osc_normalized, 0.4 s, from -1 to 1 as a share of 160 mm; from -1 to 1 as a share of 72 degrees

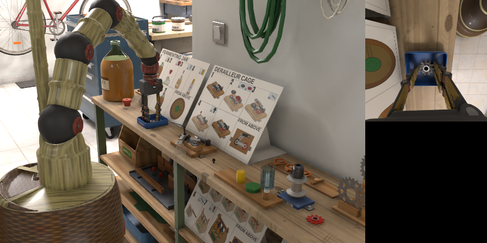R 373 581 27, 1 0 -100, -92 -38 0, 45. Base. Camera 155 -1301 708, 17 92 -35, 98 -19 -1

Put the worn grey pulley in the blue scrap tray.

[-0.004, -0.001, -0.028, 0.000, 0.000, 0.000, 0.45, 0.000, 0.000, 0.000]
